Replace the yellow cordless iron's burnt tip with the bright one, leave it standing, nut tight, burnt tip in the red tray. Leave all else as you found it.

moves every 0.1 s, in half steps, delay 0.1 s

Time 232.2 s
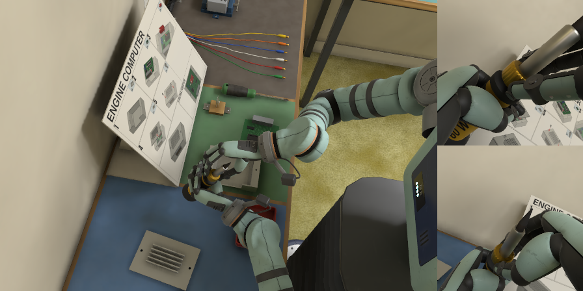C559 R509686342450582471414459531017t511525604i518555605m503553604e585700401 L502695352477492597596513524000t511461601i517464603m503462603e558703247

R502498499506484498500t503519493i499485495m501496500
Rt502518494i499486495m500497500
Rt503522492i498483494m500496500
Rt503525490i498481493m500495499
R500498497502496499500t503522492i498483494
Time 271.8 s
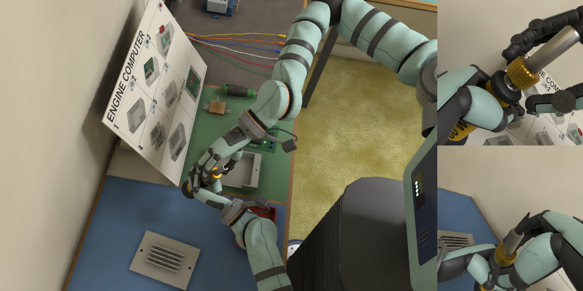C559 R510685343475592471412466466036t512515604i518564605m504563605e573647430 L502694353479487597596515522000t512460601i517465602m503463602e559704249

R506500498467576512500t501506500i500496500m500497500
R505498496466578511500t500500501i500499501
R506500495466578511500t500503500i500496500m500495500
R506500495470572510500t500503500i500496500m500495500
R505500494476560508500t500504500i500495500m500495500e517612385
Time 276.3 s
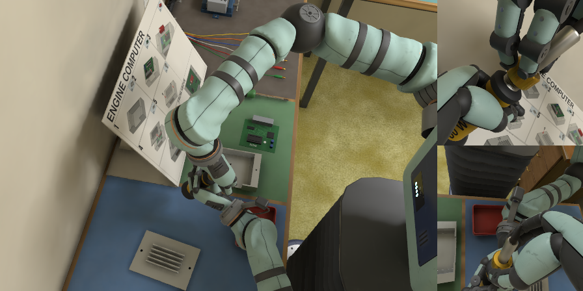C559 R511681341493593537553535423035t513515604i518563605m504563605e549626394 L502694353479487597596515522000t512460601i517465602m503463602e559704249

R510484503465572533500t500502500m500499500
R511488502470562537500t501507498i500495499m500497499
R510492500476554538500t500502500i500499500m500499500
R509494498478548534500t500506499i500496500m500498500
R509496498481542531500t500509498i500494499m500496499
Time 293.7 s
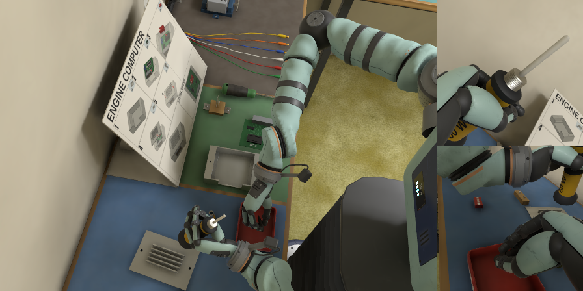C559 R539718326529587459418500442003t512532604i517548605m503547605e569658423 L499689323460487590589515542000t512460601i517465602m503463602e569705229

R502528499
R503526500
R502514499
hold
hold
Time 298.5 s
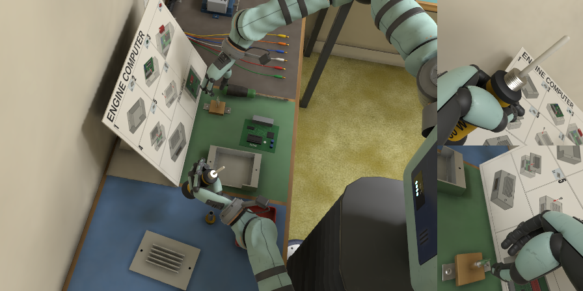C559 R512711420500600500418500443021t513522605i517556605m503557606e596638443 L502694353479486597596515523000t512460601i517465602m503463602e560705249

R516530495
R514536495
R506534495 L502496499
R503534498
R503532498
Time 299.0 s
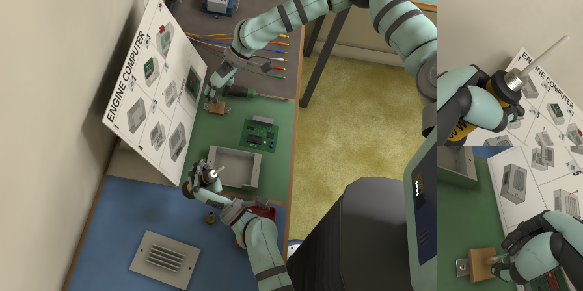C559 R514719419500600500418500443021t513522605i517556605m503557606e596642443 L502694354479487597596515523000t512460601i517465602m503463602e560705249

R502516496
R503502498
hold
R502496499t500503500i500498500m500497500
Rt500506500i500496500m500494500
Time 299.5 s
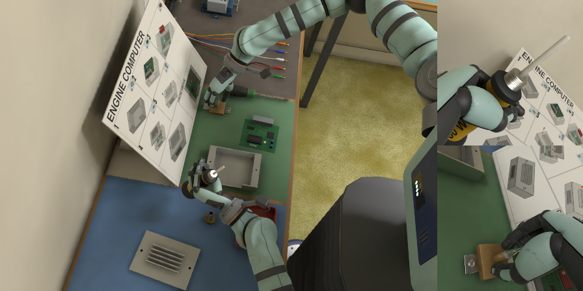C559 R514724419500600500418500443021t513522605i517556605m503557606e595645442 L502694354479486597596515523000t512460601i517465602m503463602e560705249

hold
Rt500505500i500496500m500494500
Rt500505500i500496500m500495500
Rt500504500i500496500
Rt500502500m500499500
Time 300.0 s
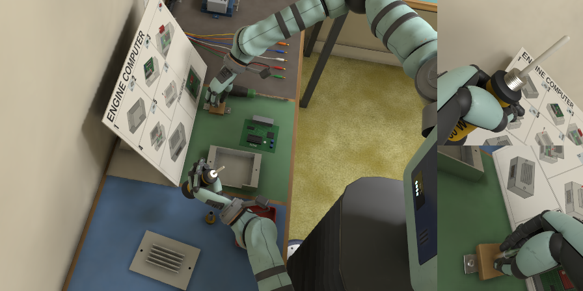C559 R514724419500600500418500443007t513530605i517551605m503548606e595645442 L502694354479486597596515523000t512460601i517465602m503463602e560705249

Rt500505498i500497499m500498499
R502494499m500497499
R502480499t500504499
R502464496
R502456496
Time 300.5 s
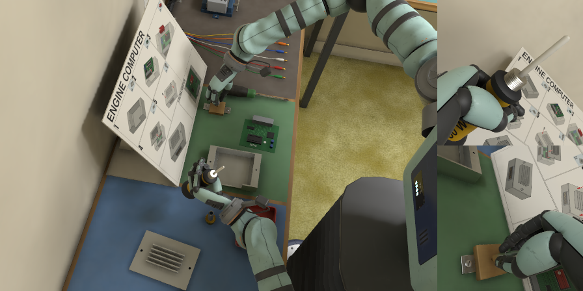C559 R514722419500600500418500443003t513532604i518549605m503546605e596644442 L502694354479487597596515523000t512460601i517465602m503463602e560705249

R500458497e500474500
R502474496e497486500
Re497500500
hold
hold
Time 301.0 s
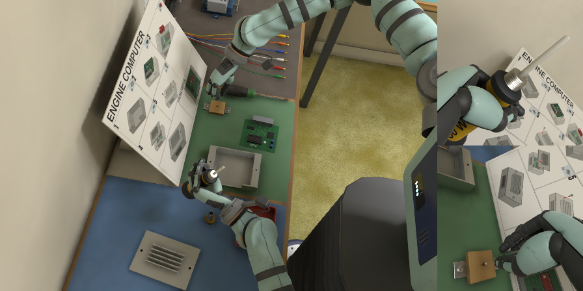C559 R514715419500600500418500443003t513532604i518549605m503546605e597639443 L502694354479487597596516523000t512460601i517465602m503463602e560705249

R503466490502496503500
R506432481506490508500
R509404468507486512500
R511386457506484515500
R513384440506482515500i500497499
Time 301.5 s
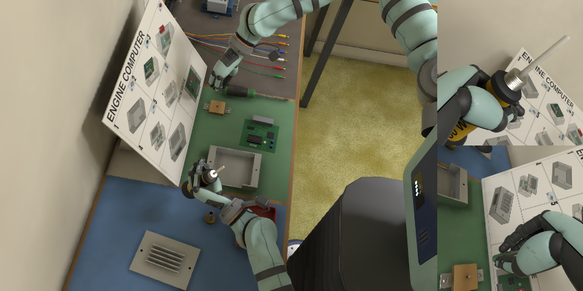C559 R515700414493600504423497436003t513532604i518549605m503546605e601633444 L502694354479486597596516523000t512460601i517465602m503463602e560705249

R516390424509480516500t501504498e514452495
R519408404509480516500t501505498m500498499e506462495
R521428387507480517500
R523450376507480517500t500504499
R524466371507480517500
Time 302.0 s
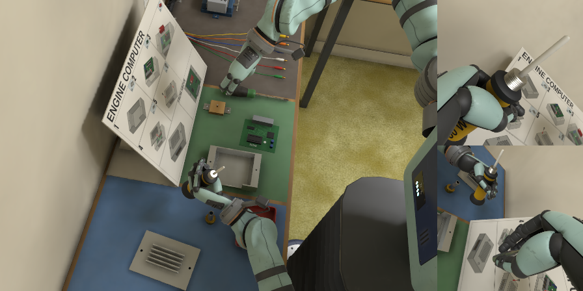C559 R519675390476597510437492423002t513532604i518549605m503546605e604622443 L502694353479486597596515523000t512460601i517465602m503463602e560704249

R524476368506480515500
R525482369505482514500
R516488384504486512500t500503499
R503490400504490509500
R492494422502494506500
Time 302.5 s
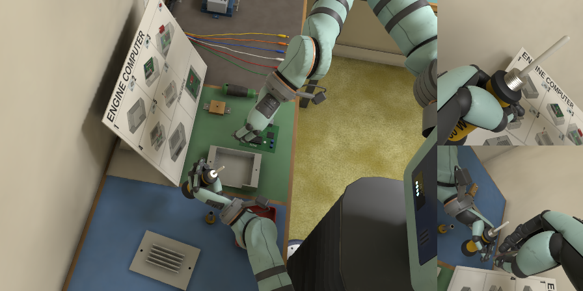C559 R523670356461592511451490413002t513532604i518548605m503546605e587623437 L502694353479486597596515523000t512460601i517465602m503463602e560704249

R484500445500496503500e447502465
R489500471e471500477
hold
hold
hold
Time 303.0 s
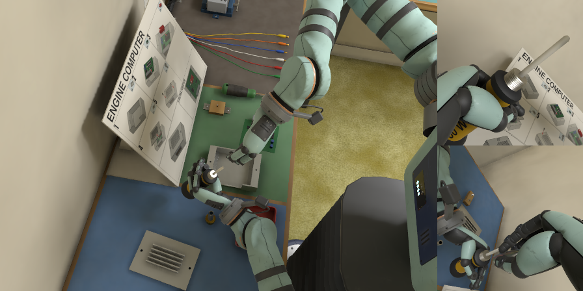C559 R520670346460591510453489412002t513532604i518548605m503546605e575623430 L502694353479486597596516523000t512460601i517465602m503463602e560704250

hold
hold
hold
R503498500
hold
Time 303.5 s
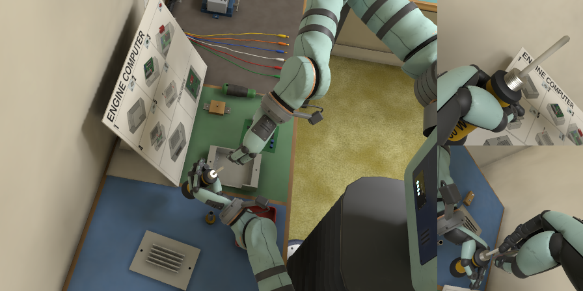C559 R520670346460591510454489412002t513532604i518548605m503546605e575623430 L502694353479486597596515523000t512460601i517465602m503463602e560704250

hold
hold
R493494483501500504500 Li497525481
R486490471500500507500
R486492471499498506500
R489496478498498504500
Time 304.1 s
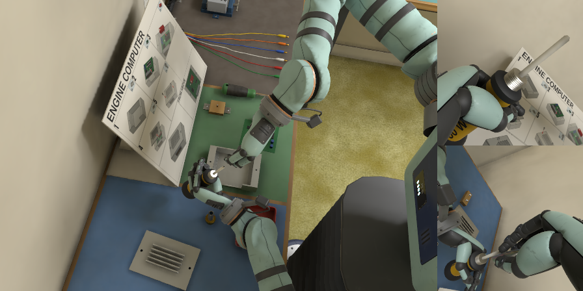C559 R518670344457590510454488412002t513532604i518548605m503546605e573624428 L502694354479487597596515523000t512460600i517465603m503463602e560704250

R494500489
R498504497
R497508500
R497508500
R500504500
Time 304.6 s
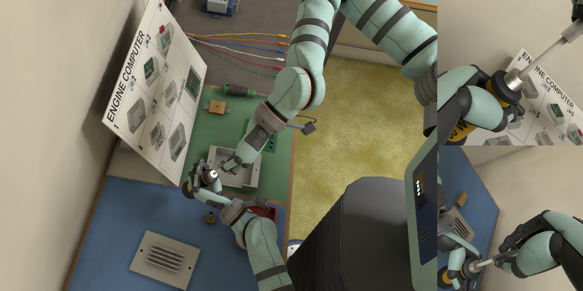C559 R516671341456589509455487412002t513532604i518548605m503546605e570626426 L502694353479486597596515523000t512460600i517465603m503463602e560704249

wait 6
R503496498 Li497526479
hold
hold
R497510500
R491520502
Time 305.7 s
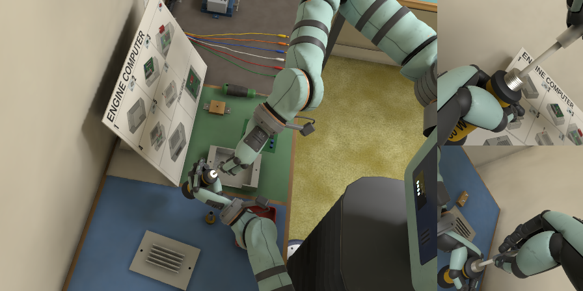C559 R516672341456589509455486412002t513532604i518548605m503546605e570627426 L502694353479486597596515523000t512460601i517465602m503463602e560704249

R494514502
hold
R503498498
hold
Rt500502500i500499500
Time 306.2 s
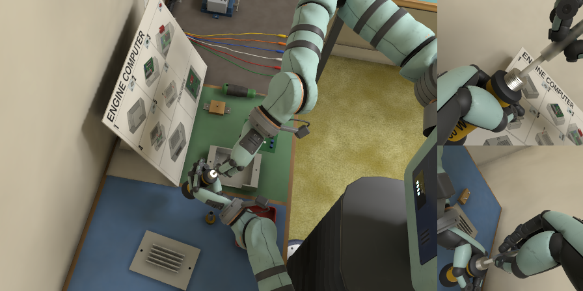C559 R514675342456589509455486412002t513532604i518548605m503546605e570629426 L502694353479486597596515523000t512460601i517465602m503463602e560704249

Rt500501500m500499500
Rt500499500i500501500m500501500
Ri500501500m500502500
Rt500498500i500502500m500503500
Rt500497500i500503500m500503500
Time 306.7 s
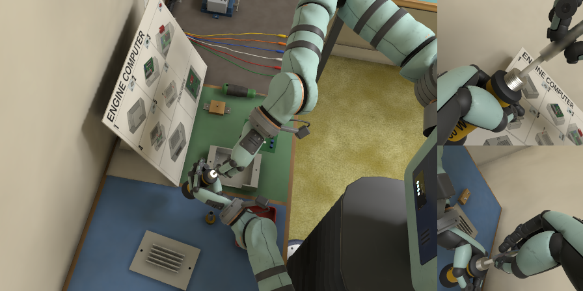C559 R514675342456589509455486412005t513531604i518549605m503547605e570629426 L502694353479486597596515523000t512460601i517465602m503463602e560704249

Rt500494500i500506500m500507500
Rt500493500i500506500m500508500
Ri500504500
hold
Rt500498500
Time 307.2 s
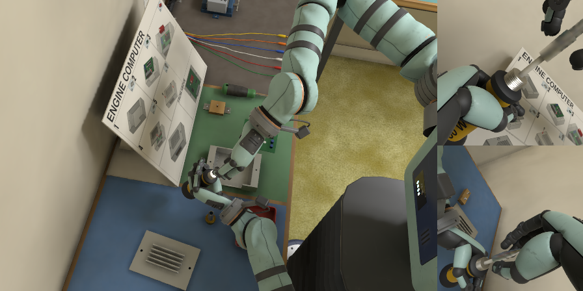C559 R514675342456589509455486412019t513524604i518556605m503555605e570629426 L502694353479486597596515523000t512460601i517465602m503463602e560704249

hold
hold
R506490498
R510482497t500498500i500502500m501502500
R514472495
R515468494500502500500
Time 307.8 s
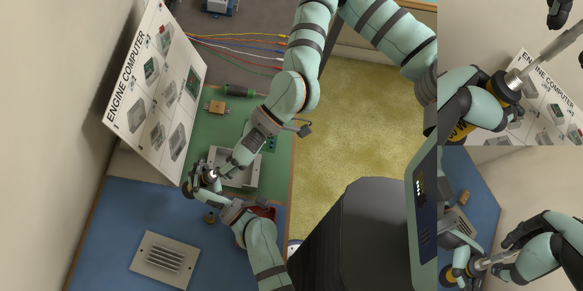C559 R515673342456589509455486412022t512522604i518556605m503557605e570628426 L502694353479486597596515523000t512460601i517465602m503463602e560704249

R511474492499506498500
R506484488496512498500 L501496494
R499498486494520495500 L500494473500496500500e497504480
R493512483492526493500 L499490448500490500500
R486526481491530492500 L498484420500484500500
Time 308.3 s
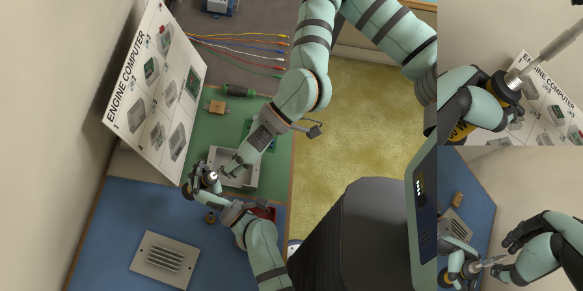C559 R517669339459590510446485417025t512521604i518558605m504558605e568625424 L502694351478486597596515524000t512460601i517465602m503463602e560704247

R480538480490536490500 L497478398500480500500
R479558481486548488500 L498478390500478500500
R481574484484558485500i500498500 L497480388500478500500
R486586491481564481500e463552450 L495480389501478502500
R491594494480568483500 L494480395501478502500
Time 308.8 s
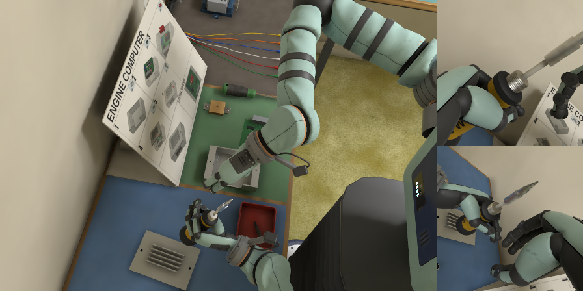C559 R512683335475596513416485448025t512521604i518558605m504558605e558635414 L500689324461488591590515541000t512460600i517465602m503463602e568704228

R493594498480568483500 L497484415501480502500
R494592499481566484500 L499488438501486502500
R496578501485554486500 L499492468
R497558500487540490500 L501494492
R500530500492524493500 L503496500500498500500
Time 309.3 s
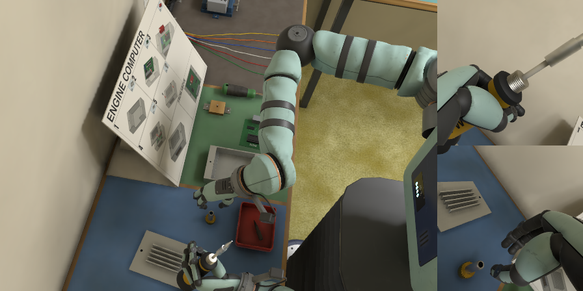C559 R509708333497600504400496507025t512520604i518558605m504558605e552651402 L498686303448487585583515553000t512460600i517465602m503463602e575702216

hold
hold
hold
hold
R501498502
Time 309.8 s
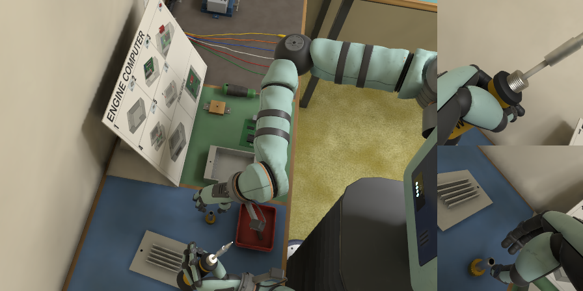C559 R509713333500600501402500518025t512520604i518558605m504558605e552654400 L498686303448486584583515554000t512460600i517465602m503463602e575702216

L502498503
R502498503
hold
L501496502
hold
R503498500
R503510500
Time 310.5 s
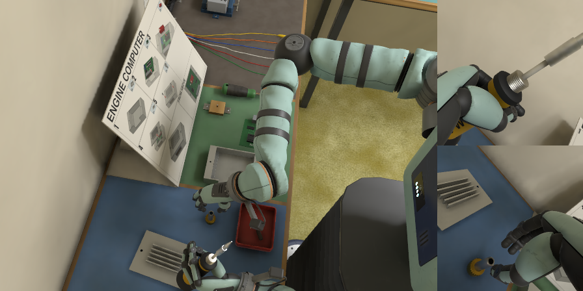C559 R509713333500600501402500518025t512520604i518558605m504558605e552654400 L498686303448486584583515554000t512460600i517465602m503463602e575702216

R503524500
R503530500
R503530500
R503528500
R503526500e504512495
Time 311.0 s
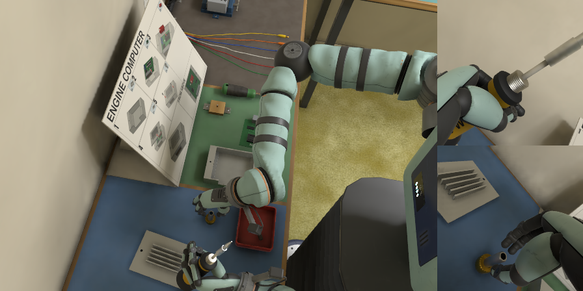C559 R509720333500600501402500518025t512520604i518558605m504558605e553658399 L498686303448486584583515554000t512460600i517465602m503463602e575702216

R503516500e502506496
Re500502500
hold
Rt500502500i500498500m500497500
Rt500508500i500496500m500495500
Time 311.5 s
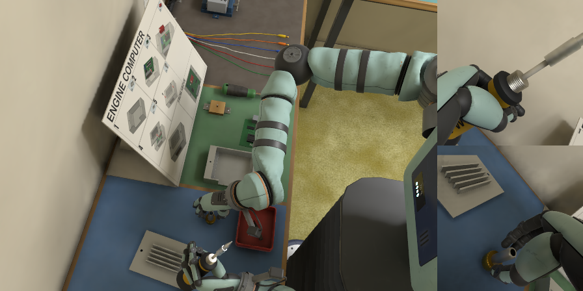C559 R509724333500600501402500517025t512520604i518558605m504558605e553660399 L498686303448486584583515554000t512460600i517465602m503463602e575702216

Rt500510500i500496500m500495500
Rt500504500i500495500m500495500
Rt500504500i500495500m500495500
Ri500495500m500495500
Rt501503499i500499499m500499499
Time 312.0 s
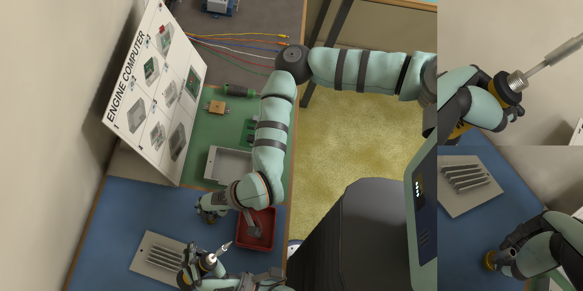C559 R509724333500600501402500518010t512528605i518551605m504551605e553660399 L498686303448486584583515554000t512460600i517465602m503463602e575702217

Rt501507498i500497499m500499499
R503494500t501506498
R503482500
R501470502i499496499
R503464500m500498499
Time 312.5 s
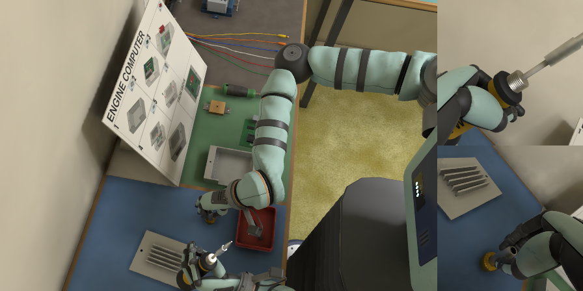C559 R509721333500600501402500518007t513530604i518551605m504550605e553659399 L498686303448486584583515554000t512460600i517465602m503463602e575702217

R503466500
R503478500
R503490500t500505498i500495498
Rt500506498
hold
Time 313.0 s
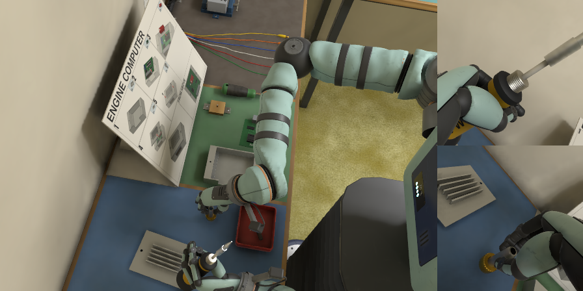C559 R509716333500600501402500518007t512530604i518550605m504549604e552656400 L498686303448486584583515554000t512460600i517465602m503463602e575702217

hold
hold
R505466504502488503500
R508432507506476508500
R508402511508464511500
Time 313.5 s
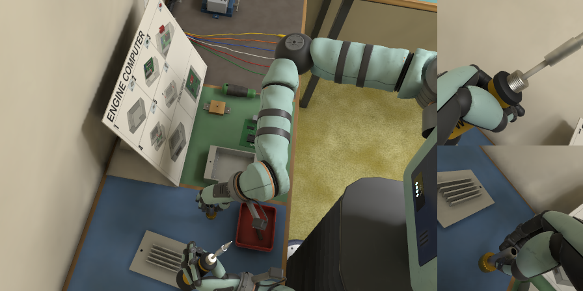C559 R510711334498600502401498511007t512530604i518550605m504549604e552654401 L498686303448486584583515554000t512460600i517465602m503463602e575702217

R512380513510454513500e516422548 L504496505
R516370518511448514500e527416557 L505500526500504500500
R519370526512446516500 L505504551500510500500
R524378539512446516500 L506508578500516500500
R530390550512446513500 L508512601499520498500
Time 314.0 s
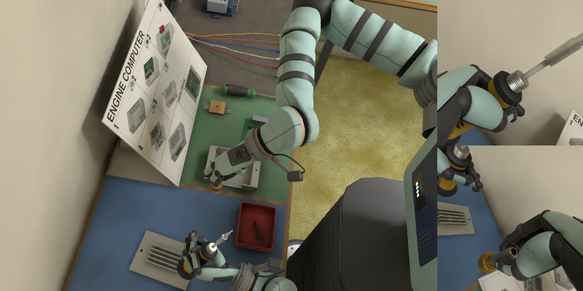C559 R513679339482598507407485465007t512530604i518550605m504549604e559634415 L499688311452486587585515550000t512460600i517465602m503463602e574703220

R533408558512450513500 L508512611497522500500
R534424562510454513500 L509514613498524501500
R536440563508458511500 L509514610500524500500
R535450561507462510500 L507512604499522498500
R532460561506466508500 L506510585497518500500
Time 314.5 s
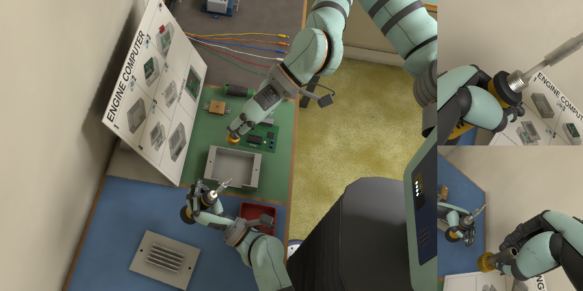C559 R522658356466594506434481427007t512530604i518550605m504549604e582622434 L501692342471486595594515531000t512460600i517465602m503463602e564706239

R533468558508470507500 L504506559497514500500
R532474553506474508500 L504502529499508498500
R526478545505478506500
R514486522502488503500 L502496496
R503496498500496500500
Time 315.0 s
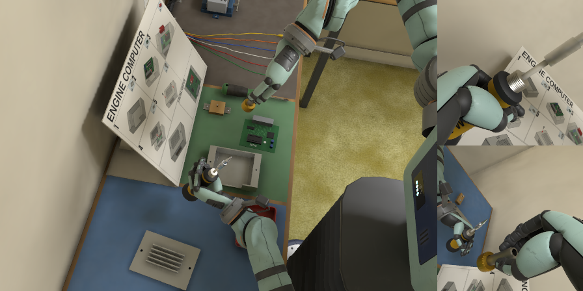C559 R529650370458591501456481412007t512530604i518550605m504549604e606619442 L502694354479487597596515522000t512460600i517465602m503463602e560704249

R498500491
R500498493502500499500
R502496493 L502496499
hold
R502498493
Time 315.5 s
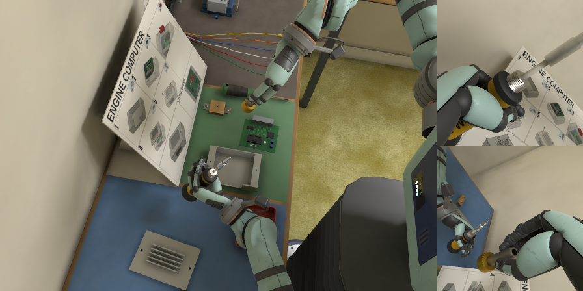C559 R529651369459591501457482412007t512530604i518550605m504549604e605619442 L502694354479487597596515522000t512460600i517465602m503463602e560704249

R500498490t502506499
R499498488
R499498481
R496500458
R491502434
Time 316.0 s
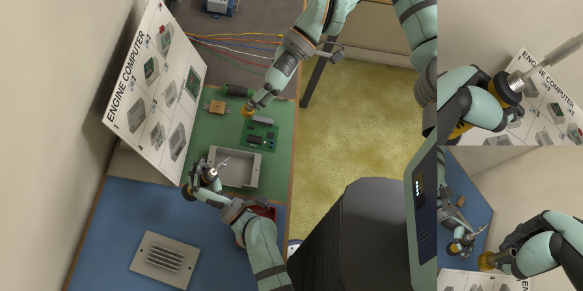C559 R528651365459591501456482412007t513530604i518550605m504549604e602619442 L502694354479487597596515522000t512460600i517465602m503463602e560704249

R487504412
R485508402
R486514424e424506462
R488518457
R497510482
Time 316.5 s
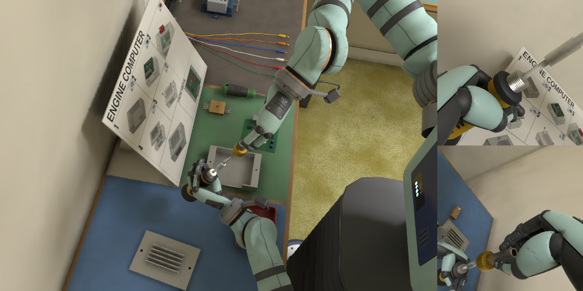C559 R523655344459591502456482412007t513530604i518550605m504549604e580621433 L501694353479487597596515523000t512460600i517465602m503463602e560704249

R502500496
hold
hold
hold
hold
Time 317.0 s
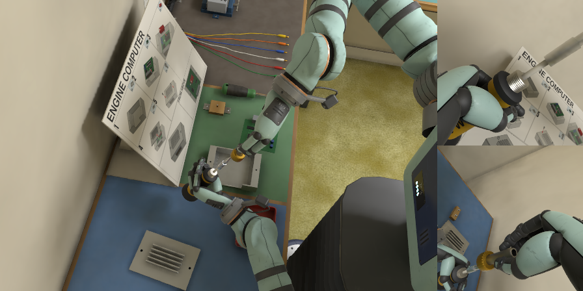C559 R523656343459591501456482412007t513530604i518550605m504549604e578622431 L502694354479487597596515522000t512460600i517465602m503463602e560704249

R502498496 L502496496
L502496496
hold
L500496497
Rt500506498m500498499
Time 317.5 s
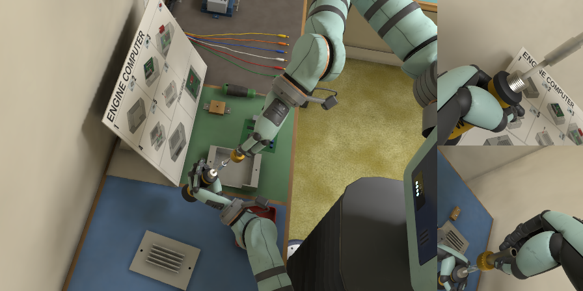C559 R523656343459591501456482412007t513530604i518550605m504549604e577622431 L502694353479487597596515522000t512460600i517465602m503463602e560704249

hold
R499502498500500503500
R493510498502500509500
R492516499502500509500
R490522497
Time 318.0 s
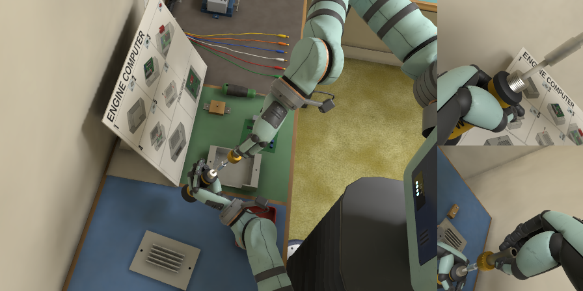C559 R522658343456590502457481412007t512530604i518550605m504549604e577623431 L501694353479487597596515522000t512460600i517465602m503463602e560704249

R489526498
R489524498
R494518499
R499506498
hold
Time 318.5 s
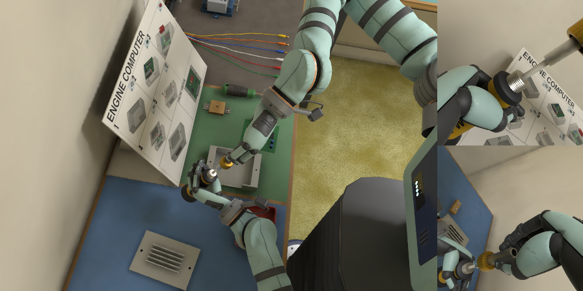C559 R519665343455589502457480412007t512530604i518550605m504549604e575629431 L501694353479487597596515522000t512460600i517465602m503463602e560704249

hold
R502500499
R499504498
R498500497
R498496497
